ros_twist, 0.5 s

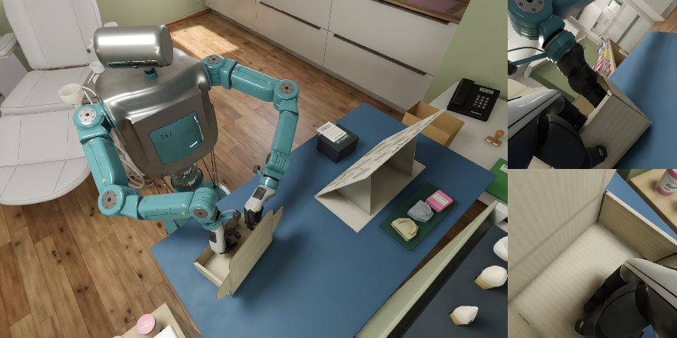R 610 -45 20, -2 61 -79, 38 -73 -57, 2, tips 15 33 125, 16 58 124, 6 43 75. L 609 32 39, 30 -28 -91, -27 89 -36, 0, tips 16 -38 122, 16 -61 124, 6 -45 60. Base. Camera 1011 -198 898, -54 33 -77, 58 81 -6

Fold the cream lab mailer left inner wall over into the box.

right_twist: {linear: {x: -0.036, y: 0.048, z: -0.002}, angular: {x: 0.27, y: 0.21, z: 0.08}}
right_gripper: {position: 0.000}
right_thumb: {thumb_x: 0.000, thumb_y: 0.014, thumb_z: 0.000}
right_index: {index_x: 0.002, index_y: -0.016, index_z: 0.000}
right_middle: {middle_x: 0.000, middle_y: 0.000, middle_z: 0.000}
left_twist: {linear: {x: 0.000, y: 0.000, z: 0.000}, angular: {x: 0.00, y: 0.00, z: 0.00}}
left_gripper: {position: 0.000}
left_thumb: {thumb_x: 0.000, thumb_y: 0.000, thumb_z: 0.000}
left_index: {index_x: 0.000, index_y: 0.000, index_z: 0.000}
left_middle: {middle_x: 0.000, middle_y: 0.000, middle_z: 0.000}
cmd_vel: {linear: {x: 0.000, y: 0.000}, angular: {z: 0.000}}
